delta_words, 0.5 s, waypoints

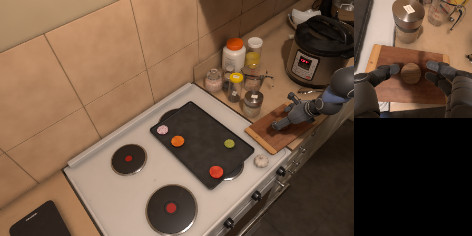R 363 861 700, -25 83 49, 80 -11 59, 62, tips 0 -44 170, 15 41 170, -15 42 171. Base. Camera 1836, -7 76 65, 100 10 0

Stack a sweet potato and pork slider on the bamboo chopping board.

R left 1 up 20 tipaway 0 close 1t500501499i500500500m500500501 B500500500
